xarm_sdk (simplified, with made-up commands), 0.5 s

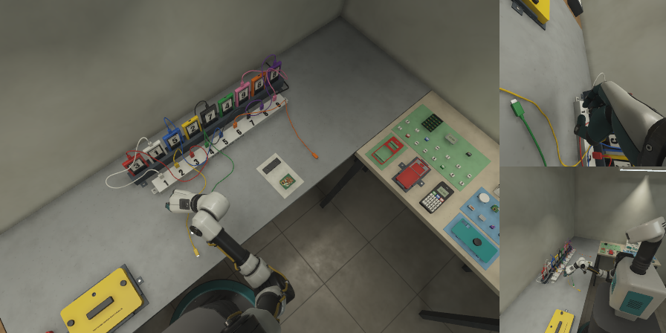R 466 -245 94, 43 -11 -89, 54 83 16, 7, tips 17 31 106, 18 63 108, 6 43 74, -10 41 66, -22 39 60. Base. Camera 95 -254 1143, 29 -24 -93, -62 -79 1
arm.set_servo_cartesian([466.2, -244.9, 93.6, 169.8, 24.7, 142.8])
arm.set_gripper_position(59)
arm.move_thumb(17.4, 31.4, 106.0)
arm.move_index(17.7, 63.0, 108.0)
arm.move_middle(6.4, 43.3, 74.1)
arm.move_ring(-9.7, 40.6, 65.6)
arm.move_little(-21.5, 39.2, 59.7)
base.move(0.0, 0.0, 0.0)

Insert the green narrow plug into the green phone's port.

arm.set_servo_cartesian([425.8, -261.2, 71.3, 175.3, 3.3, 129.2])
arm.set_gripper_position(58)
arm.move_thumb(17.3, 31.3, 106.2)
arm.move_index(17.4, 62.5, 107.2)
arm.move_middle(6.3, 43.3, 74.2)
arm.move_ring(-9.7, 40.6, 65.7)
arm.move_little(-21.4, 39.2, 59.7)
base.move(0.0, -0.2, 0.0)
